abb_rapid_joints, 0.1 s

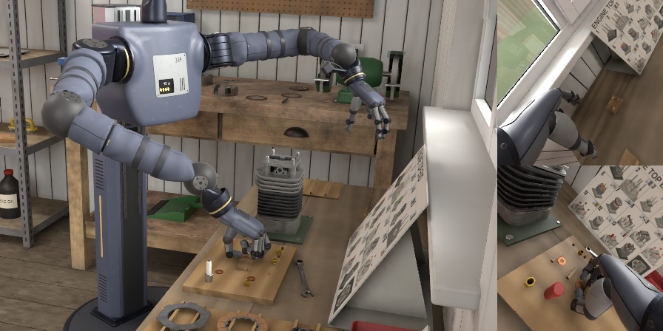R joints 75 49 -103 90 75 -29 7, 580 -197 -4, 0 0 -100, 76 65 1, 9, tips 17 30 106, 18 64 108, 7 43 74, -10 40 66, -22 39 60. L joints 104 70 -104 109 70 -60 43, 555 331 208, -1 0 -100, -100 4 1, 94, tips 15 8 124, 24 -101 125, 6 -101 125, -10 -41 66, -21 -39 60. Torso joints 638. Base. Camera 1395 -1183 608, -61 74 -29, 76 65 4
T_ROB_R: MoveAbsJ [75.2,48.6,-103.1,89.5,74.8,-28.8,7.2], vmax, fine, tool0;
T_ROB_R: g_MoveTo 8.6;
T_ROB_R: Set_thumb [17.1,30.2,106.3];
T_ROB_R: Set_index [17.5,64.2,107.9];
T_ROB_R: Set_middle [6.6,43.4,73.7];
T_ROB_R: Set_ring [-10.0,40.3,66.1];
T_ROB_R: Set_little [-21.5,39.4,59.6];
T_ROB_L: MoveAbsJ [104.3,70.1,-103.7,109.4,70.5,-59.5,43.3], vmax, fine, tool0;
T_ROB_L: g_MoveTo 93.9;
T_ROB_L: Set_thumb [15.2,7.6,124.4];
T_ROB_L: Set_index [24.2,-101.1,125.3];
T_ROB_L: Set_middle [6.4,-101.5,125.3];
T_ROB_L: Set_ring [-10.2,-40.7,66.4];
T_ROB_L: Set_little [-21.3,-39.4,59.6];
Set_torso [637.7];
Set_base [0.0,0.0,0.0];

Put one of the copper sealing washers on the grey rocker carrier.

T_ROB_R: MoveAbsJ [75.1,48.6,-103.1,89.4,74.8,-28.8,7.0], vmax, fine, tool0;
T_ROB_R: g_MoveTo 7.7;
T_ROB_R: Set_thumb [18.1,32.7,106.3];
T_ROB_R: Set_index [17.5,66.1,107.3];
T_ROB_R: Set_middle [6.6,43.4,73.8];
T_ROB_R: Set_ring [-10.1,40.5,66.2];
T_ROB_R: Set_little [-21.2,39.5,59.8];
T_ROB_L: Set_thumb [15.3,7.1,124.4];
T_ROB_L: Set_index [24.1,-100.8,125.2];
T_ROB_L: Set_middle [6.4,-100.8,125.3];
T_ROB_L: Set_little [-20.8,-39.1,59.3];
